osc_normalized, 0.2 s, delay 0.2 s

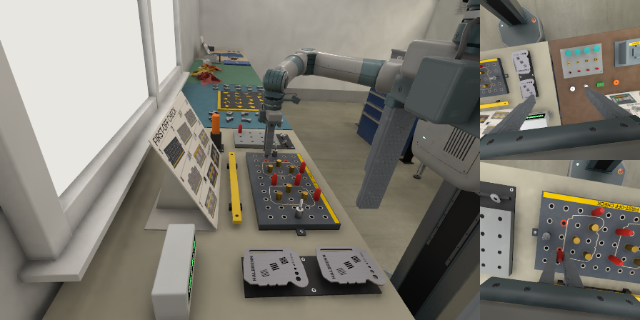R 555 -270 51, -1 0 -100, 0 100 0, 17. L 570 430 313, 0 0 -100, 0 100 0, 128. Base. Camera 746 581 485, -9 -87 -49, -100 7 6

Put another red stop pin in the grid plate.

[0.000, 0.000, 0.000, 0.000, 0.000, 0.000, 1.00, 0.000, 0.000, 0.000, 0.000, 0.000, 0.000, -1.00, 0.000, 0.000, 0.000]
